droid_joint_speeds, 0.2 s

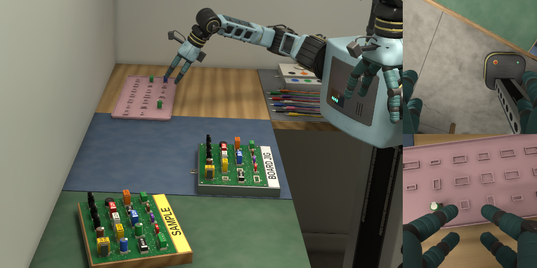R joints 117 111 -100 115 -109 84 -52, 393 -563 102, 42 -26 -87, -56 -83 -2, 24, tips 19 -20 131, 19 20 131, -19 20 131, -19 -20 131. L joints 169 46 -146 72 -51 115 -81, 402 402 355, 0 0 -100, 0 -100 0, 112, tips 19 66 131, 19 -66 131, -19 -66 131, -19 66 131. Torso joints 632. Base. Camera 1200 1217 755, -42 -81 -40, -90 44 5

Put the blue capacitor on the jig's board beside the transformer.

[0.05, -0.07, 0.01, -0.69, -0.17, 0.04, 0.03, 0.78, 0.000, 0.000, 0.000, 0.000, 0.000, 0.000, 0.000, 0.000, 0.000, 0.000, 0.000, 0.000, 0.00, 0.00, 0.00, 0.01, 0.00, 0.00, 0.00, 0.00, 0.000, 0.000, 0.000, 0.000, 0.000, 0.000, 0.000, 0.000, 0.000, 0.000, 0.000, 0.000, 0.001, 0.000, 0.000, 0.00]
